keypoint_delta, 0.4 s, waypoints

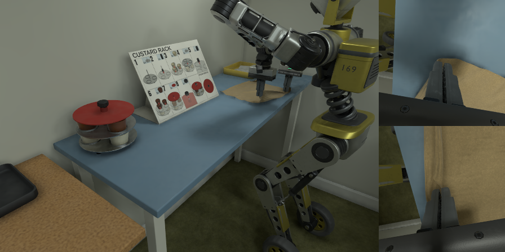R 505 443 1261, -15 97 -19, -79 0 61, 2. L 321 405 1095, 1 100 0, -79 1 61, 2. Base. Camera 463, 0 46 89, 100 0 0

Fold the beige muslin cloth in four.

R504499488502503510509503504 L500500500496500503504500497 B500500500
